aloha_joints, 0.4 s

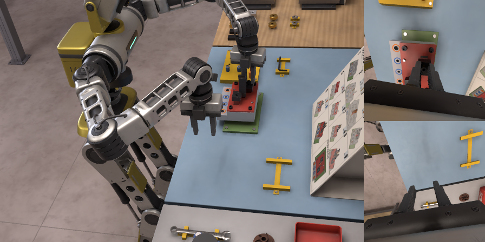R joints 97 63 -80 112 -81 104 -41, 395 -280 1079, 0 0 -100, 100 1 0, 40. L joints 97 23 -96 87 -83 87 -36, 478 76 1002, 0 1 -100, 99 -16 0, 17. Torso joints 439. Base. Camera 670 -1291 2017, -24 72 -65, 97 22 -12
[1.692, 0.407, -1.681, 1.513, -1.457, 1.523, -0.635, 0.16, 1.689, 1.108, -1.389, 1.949, -1.411, 1.816, -0.710, 0.37, 0.439, 0.000, 0.000, 0.000]

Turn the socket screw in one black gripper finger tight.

[1.699, 0.413, -1.687, 1.531, -1.456, 1.515, -0.123, 0.00, 1.689, 1.108, -1.389, 1.950, -1.411, 1.816, -0.710, 0.37, 0.439, 0.000, 0.000, 0.000]
